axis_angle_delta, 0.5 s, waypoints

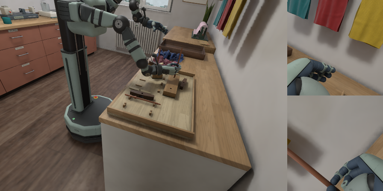R 711 -89 935, 50 84 20, 87 -50 -5, 0, tips 14 30 90, 16 46 92, 6 36 59, -8 35 52. L 537 78 1079, 66 -67 -35, -72 -70 -2, 81, tips 13 10 103, 18 -89 104, 3 -89 105, -11 -90 102. Base. Camera 699 -964 1255, -16 81 -57, 95 28 12

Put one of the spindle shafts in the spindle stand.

right position: 0.0 0.0 -1.2; rotation: -0.86 -0.26 -0.45 0.3; gripper: 0.1; thumb: 0.0 0.2 -0.1; index: 0.0 -0.2 -0.1; middle: 0.0 0.0 0.0; ring: 0.0 0.0 0.0
left position: 0.0 0.0 0.0
